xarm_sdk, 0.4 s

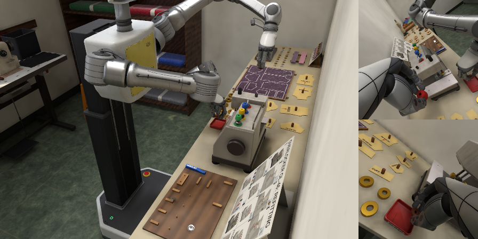R 391 213 69, 0 0 -100, 100 1 0, 15, tips 16 37 135, 26 69 135, 7 67 135, -11 47 60. L 566 321 328, 0 0 -100, -13 99 0, 14, tips 16 -33 134, 26 -64 135, 8 -64 135, -11 -46 60. Base. Camera 804 -996 894, -38 74 -55, 90 44 -4
right.set_servo_cartesian([391.4, 213.0, 69.4, 179.9, 0.0, 90.5])
right.set_gripper_position(124)
right.move_thumb(16.2, 37.0, 135.4)
right.move_index(26.2, 69.4, 135.4)
right.move_middle(7.3, 67.4, 134.9)
right.move_ring(-10.7, 46.9, 60.1)
left.set_servo_cartesian([565.8, 321.2, 328.3, -179.8, 0.0, -172.6])
left.set_gripper_position(116)
left.move_thumb(15.8, -33.4, 133.6)
left.move_index(26.0, -63.7, 135.4)
left.move_middle(7.5, -63.7, 134.9)
left.move_ring(-11.5, -46.4, 60.0)
base.move(0.0, 0.0, 0.0)

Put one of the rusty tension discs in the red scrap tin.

right.set_servo_cartesian([394.2, 215.9, 29.0, 179.9, 0.0, 90.5])
right.set_gripper_position(2)
right.move_thumb(15.3, 48.5, 132.5)
right.move_index(25.0, 62.5, 133.5)
right.move_middle(7.2, 64.2, 133.8)
right.move_ring(-10.7, 47.0, 60.1)
left.set_servo_cartesian([565.8, 321.4, 328.2, -179.8, 0.0, -172.6])
left.set_gripper_position(0)
left.move_thumb(9.8, -45.4, 130.5)
left.move_index(24.9, -59.5, 133.9)
left.move_middle(7.1, -57.3, 132.1)
left.move_ring(-11.5, -46.1, 60.2)
base.move(0.1, -0.1, 0.0)
